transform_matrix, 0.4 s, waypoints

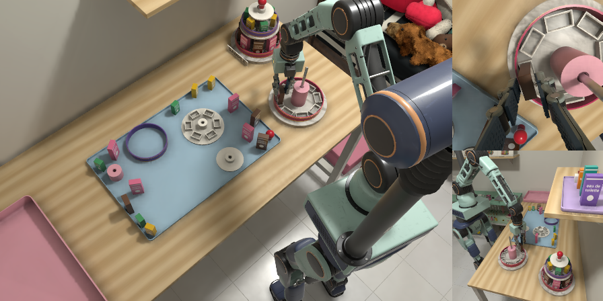R 551 -35 101, 0 1 -100, -34 -94 -1, 27. Base. Camera -231 583 1374, 44 -22 -87, -43 -90 2
matrix: 0.942 -0.337 0.002 0.551 -0.337 -0.942 0.008 -0.035 -0.001 -0.008 -1.000 0.101; gripper: 0.027
base: 0.000 0.000 0.000

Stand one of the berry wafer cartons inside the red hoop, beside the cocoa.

matrix: 0.894 -0.449 0.005 0.557 -0.449 -0.894 0.008 -0.014 0.001 -0.009 -1.000 0.147; gripper: 0.032
